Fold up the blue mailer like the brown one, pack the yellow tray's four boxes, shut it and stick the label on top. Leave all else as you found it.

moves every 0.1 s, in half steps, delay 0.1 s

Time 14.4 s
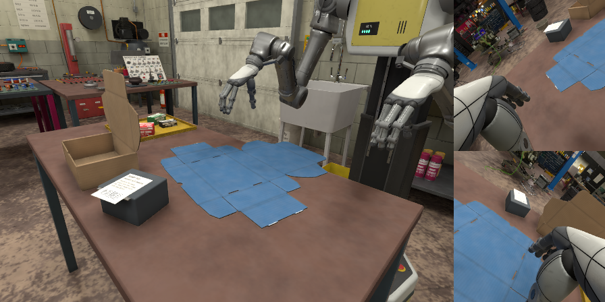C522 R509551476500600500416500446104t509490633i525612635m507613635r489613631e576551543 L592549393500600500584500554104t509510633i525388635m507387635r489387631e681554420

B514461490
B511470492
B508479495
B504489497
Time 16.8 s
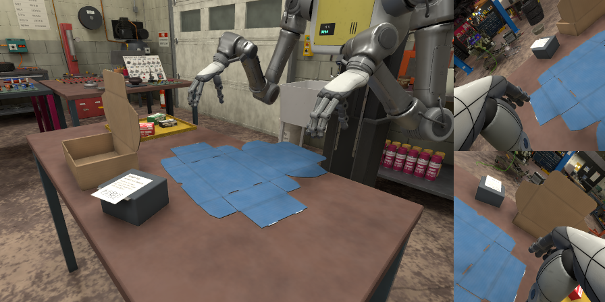C522 R482550493500600500415500447104t509490633i525612635m507613635r489613631e546551561 L564549409500600500585500553104t509510633i525388635m507387635r489387631e650554437

hold
hold
hold
hold
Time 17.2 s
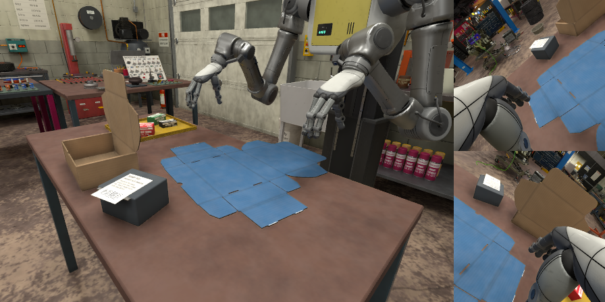C522 R481551493500600500415500447104t509490633i525612635m507613635r489613631e546551562 L563549410500600500585500553104t509510633i525388635m507387635r489387631e649554437

hold
Li499500500m500504500
Li497500500m499525496r499517501
Li494500500m499554477r499546491
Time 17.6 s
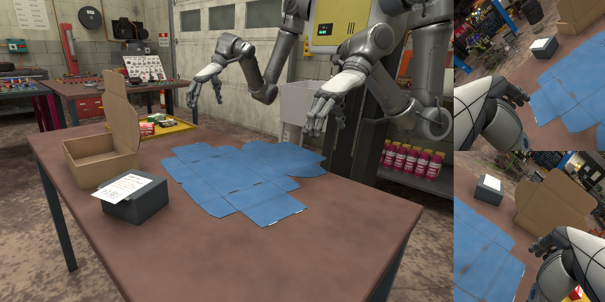C522 R481551493500600500415500447104t509490633i525612635m507613635r489613631e546551562 L563549409500600500585500553104t509510633i524387635m506390635r489387631e649554437

Li493500500m500557458r500567460
Lm501537453r501551443
Lm501514470r502523451
hold
